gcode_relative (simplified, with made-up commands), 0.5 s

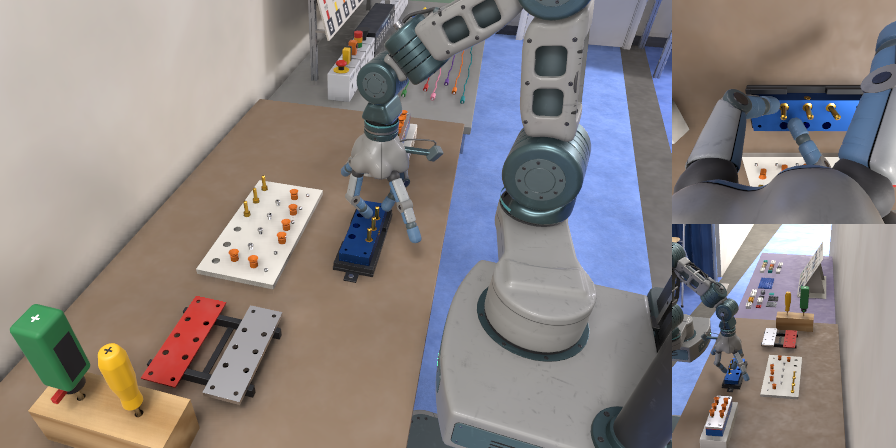R 353 -204 63, 0 0 -100, 66 75 0, 22, tips 0 -21 157, 122 0 140, 0 21 157, -122 0 140. Base. Camera 164 562 654, 26 -73 -63, -94 -33 -1

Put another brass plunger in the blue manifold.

G91 G1 X74.5 Y13.0 Z31.6 A0.0 B0.0 C0.0 S22.6
M100 (index) 1.0 0.0 -0.6
M100 (ring) -0.9 0.0 -0.1
